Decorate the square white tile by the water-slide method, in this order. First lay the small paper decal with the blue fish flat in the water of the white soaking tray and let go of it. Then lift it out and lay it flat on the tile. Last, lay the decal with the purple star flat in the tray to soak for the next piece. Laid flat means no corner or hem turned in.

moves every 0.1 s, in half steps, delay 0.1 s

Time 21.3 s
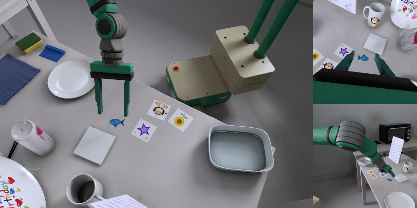C560 R463664335494578437400500510079e439552453

R500498500
R500502500
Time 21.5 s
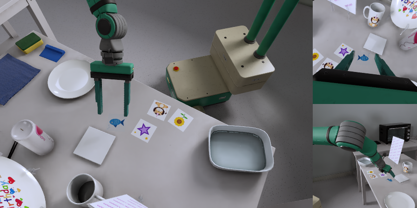C560 R463664335494578437400500510079e439551453

R501522496500498500500
R502544490
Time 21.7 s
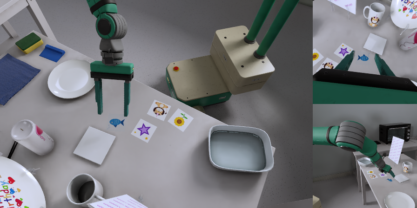C560 R463666335494578437400500509079e439553453

R502552490
R501550491502498501500
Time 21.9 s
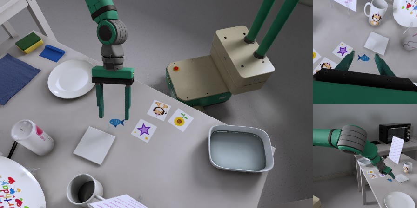C560 R463670334495578437400500509079e439555452

R501540496
R501530498500500500500
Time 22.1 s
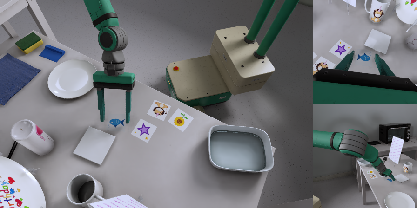C560 R463676333495578438400500508079e440561450

R499516502
R501506498
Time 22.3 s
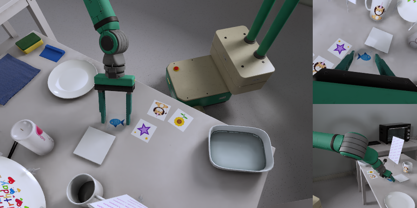C560 R463677333495578438400500508079e440563450

hold
hold
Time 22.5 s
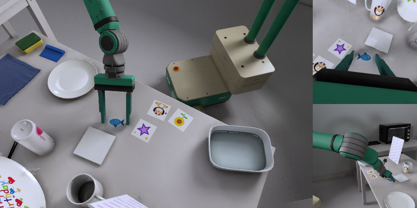C560 R463677333495578438400500508079e440563450

R501506498500500500479
hold
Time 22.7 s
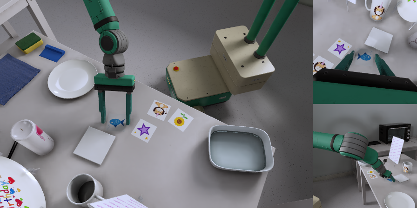C560 R463677333495578438400500508065e440563450

hold
hold
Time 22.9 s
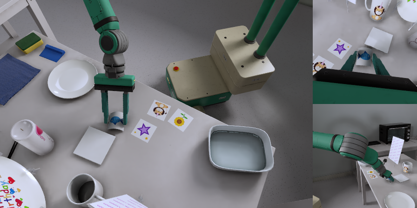C560 R463677333495578438400500508057e440563450

R501498498
R501486498
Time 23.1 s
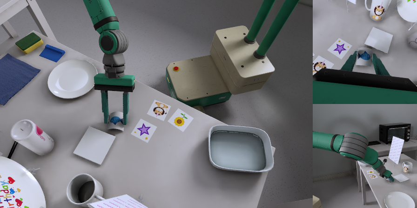C560 R463677333495578438400500508057e440563450

R501468498
R501454498
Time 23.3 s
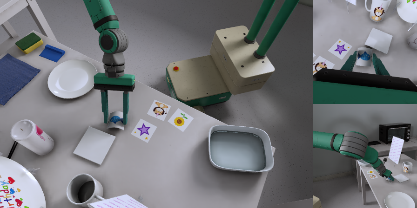C560 R463674333495578438400500508058e440560450

R498452499
R500456500e499462504
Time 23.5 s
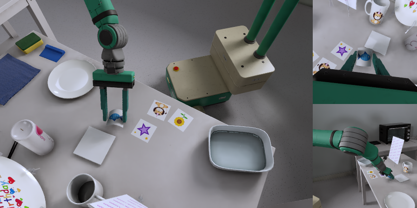C560 R463669333495578438400500508058e440555450

R500470500
R500486500
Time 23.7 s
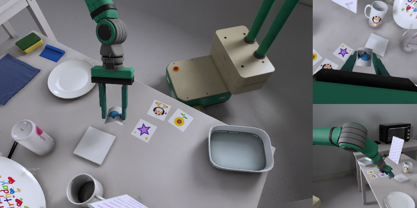C560 R463665333495578438400500508058e440552450

R500498500
hold
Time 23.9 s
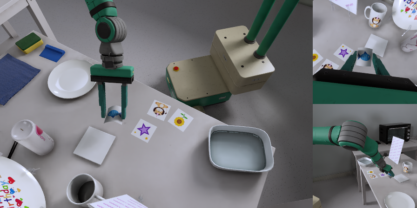C560 R463665333495578438400500508058e440552450

hold
hold
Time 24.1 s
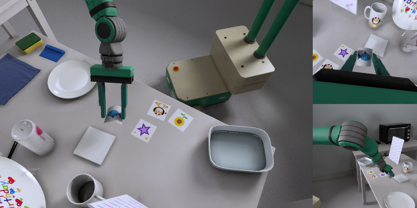C560 R463665333495578438400500508058e440552450

R488490486500504500500
R476482471500510500500
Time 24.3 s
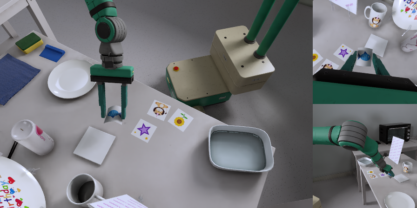C560 R463665333495578438400500509058e440552450

R465480456497518500500
R456484448497526500500
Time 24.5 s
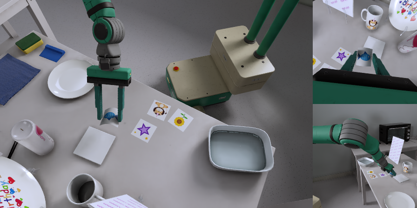C560 R459662327490578438401500515058e441551447

R451490444497530500500
R453494445496530502500
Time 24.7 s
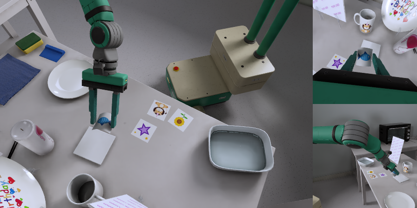C560 R454661321484577439404500526058e442552442

R458498451498524503500
R469498461499514502500
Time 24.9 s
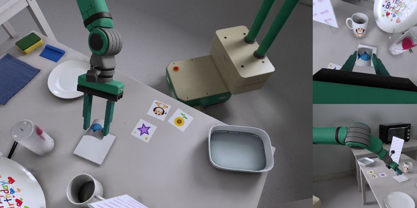C560 R450661317479577439406500534058e443554440

R482498477
hold
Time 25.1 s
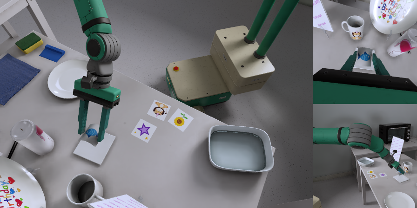C560 R447661313476576440407500537058e445555436

R500500500
hold
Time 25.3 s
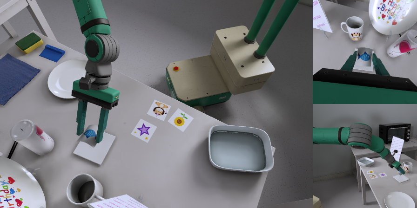C560 R446661313476576440407500537058e445555436

hold
R500500500500502500500
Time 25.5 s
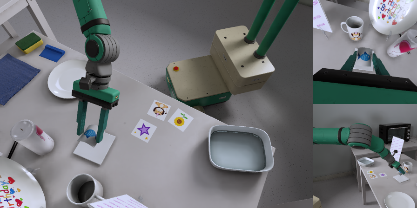C560 R447661313476576440407500537058e445556436

hold
R497514498500500500500
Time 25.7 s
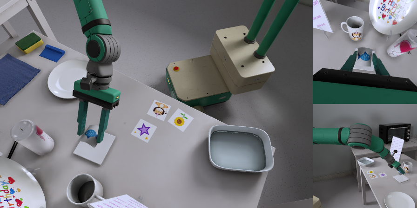C560 R447661313475576440408500538058e445556436

R495536494
R496552492
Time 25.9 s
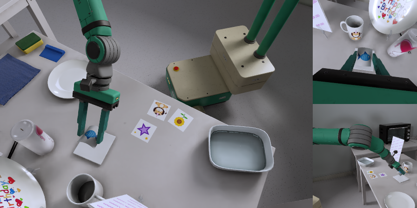C560 R446663313476576440407500538058e445557436

R497552493
R498544496
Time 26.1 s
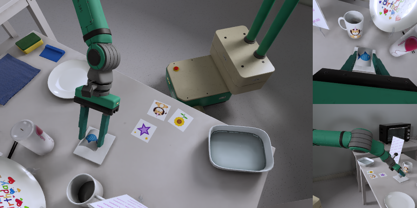C560 R446670312476576440407500538058e446563434

R502534497
R501520498
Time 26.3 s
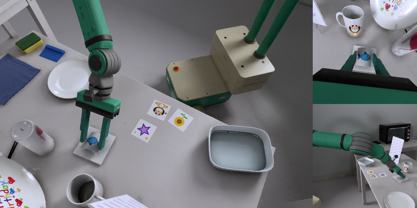C560 R446674311476576440407500538058e447567433

R503508500500500500521
hold
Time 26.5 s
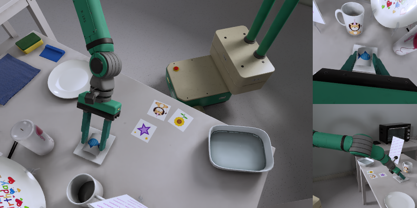C560 R446675311476576440407500538072e447568433

R500498500
hold
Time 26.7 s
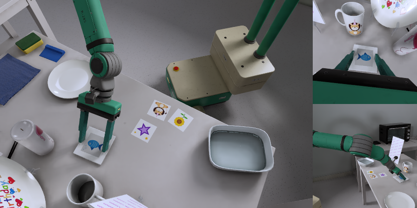C560 R446675311476576440407500538079e447568433

hold
R500500500
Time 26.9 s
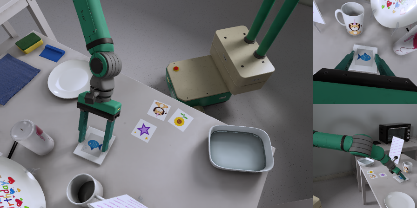C560 R446675311476576440407500538079e447568433

hold
hold
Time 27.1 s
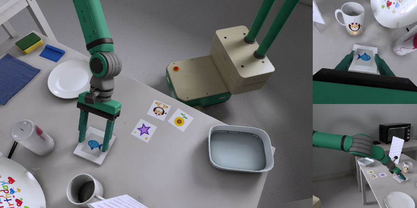C560 R446675311476576440407500538079e447568433

hold
hold
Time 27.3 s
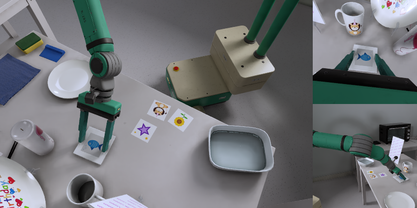C560 R446675311476576440407500538079e447568433

hold
R498500499
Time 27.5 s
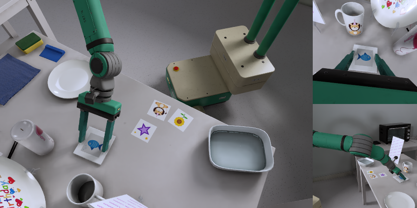C560 R446675311476576440407500538079e447568433

hold
hold
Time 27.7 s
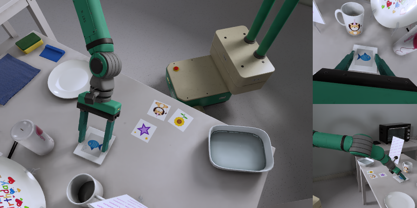C560 R446675311476576440407500538079e447568433

R499496502
R502478501
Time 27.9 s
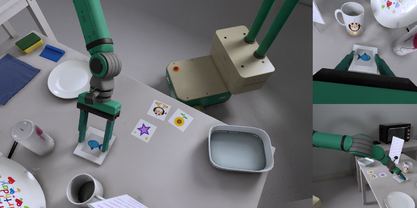C560 R446675311476576440407500538079e447567433

R509458504
R529444511500502500500
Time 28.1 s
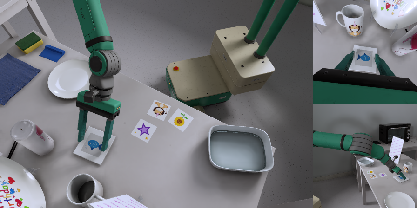C560 R447671311476576440407500538079e446564434

R551442518501504498500
R574456527503506500500
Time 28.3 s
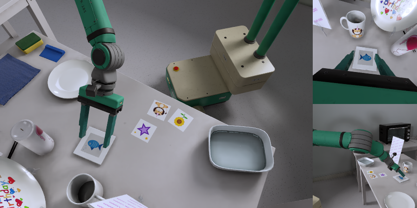C560 R452664313475576441408500539079e445560435

R588478532503508500500
R596494533504508498500
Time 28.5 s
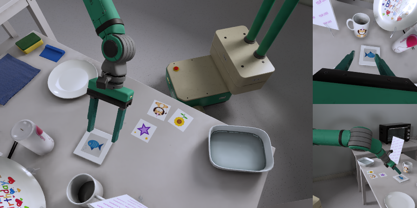C560 R459662316474577442409500541079e445559435

R595500535504510498500e512508476
R594504534503508500500e515510471
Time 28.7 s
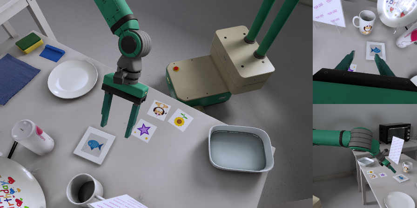C560 R472661321472578444411500545079e446560433

R590508531503508500500
R574510527
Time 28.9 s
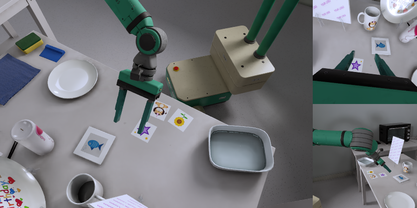C560 R479662323471578445412500547079e447561432

R554512521
R528510509
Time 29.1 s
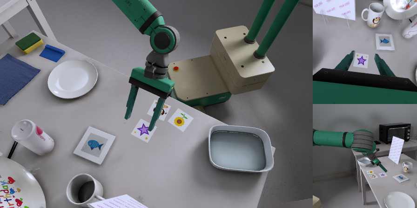C560 R488663327470579446412500548079e449564428

R510504502501502498500
hold
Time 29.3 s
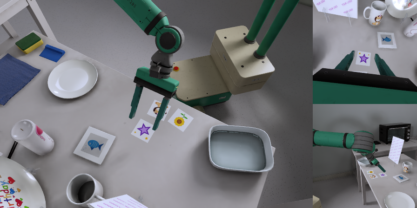C560 R489664327470579446412500548079e449565428

R500500500500500500500
hold
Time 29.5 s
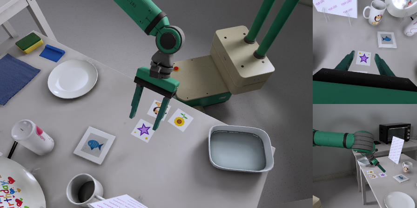C560 R489664327470579446413500549079e450565428

hold
R498522496
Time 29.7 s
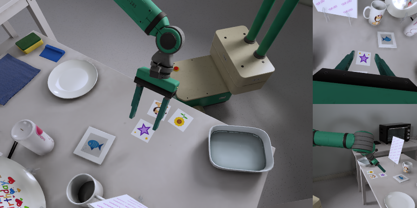C560 R489664327470579446413500549079e450565428

R496546492
R497554491
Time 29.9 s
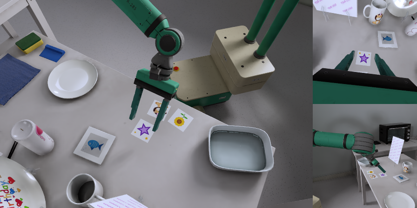C560 R488669326470579446413500549079e450569427

R497550493
R498540496
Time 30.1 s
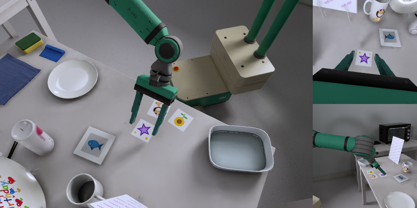C560 R488674325470579446413500549079e451573426

R498528499
R500514500
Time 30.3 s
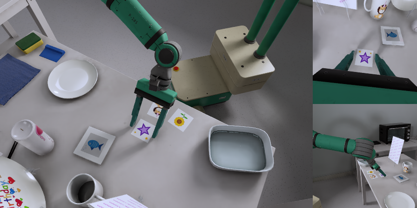C560 R488677325470579446413500549079e452574426

hold
hold
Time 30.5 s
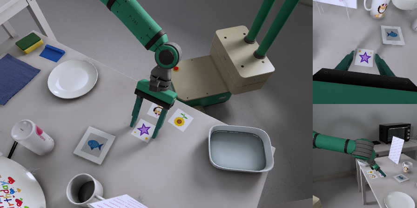C560 R488677325470579446413500549078e452575426

R499506502500500500480
hold
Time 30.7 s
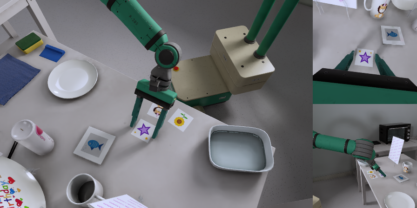C560 R488677325470578446413500549074e452575426

hold
R498506499503500500497
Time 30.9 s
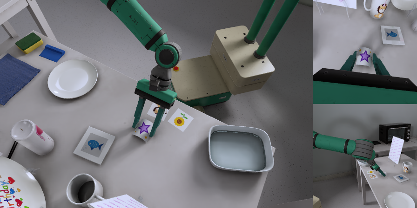C560 R488677325470578446413500549059e452576426

hold
R498506499
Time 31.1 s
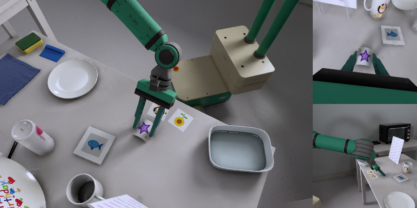C560 R488677325470579446413500549055e452575426

R498498499
R498486499
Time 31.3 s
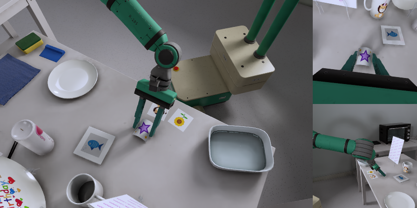C560 R488677325470579446413500549056e452575426

R498468499
R500454500500502500503e494462498
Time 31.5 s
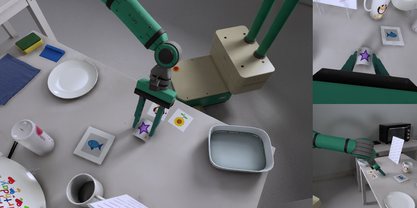C560 R488674325470579447413500549056e451573426

R500450500
R501456498500500500500
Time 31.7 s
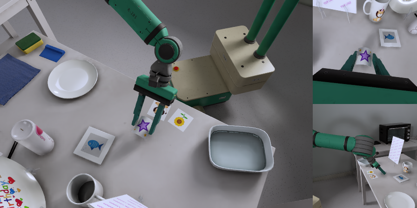C560 R488669325470579447413500549059e451568426

R500472500500500500497
R500486500
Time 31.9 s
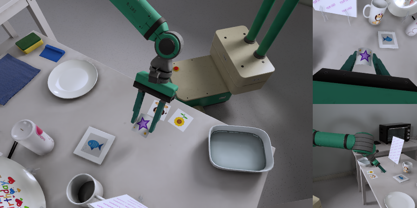C560 R488666325470579446413500549059e450567426

hold
hold
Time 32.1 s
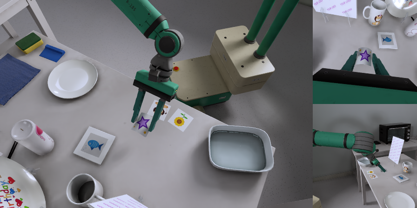C560 R488665325470579447413500549056e450566426

hold
hold
